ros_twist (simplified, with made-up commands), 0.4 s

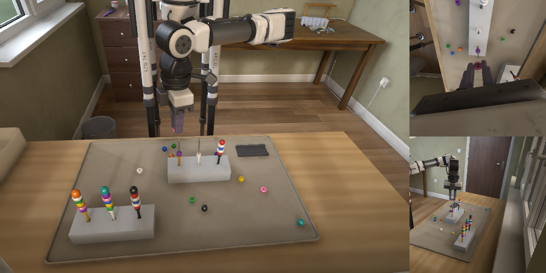R 662 -30 976, 0 -1 -100, 95 31 0, 18. Base. Camera 1180 -34 1366, -76 12 -63, 11 99 5

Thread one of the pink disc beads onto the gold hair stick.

twist: {linear: {x: 0.004, y: 0.016, z: -0.052}, angular: {x: 0.00, y: 0.00, z: 0.00}}
gripper: {position: 0.000}
cmd_vel: {linear: {x: 0.000, y: 0.000}, angular: {z: 0.000}}
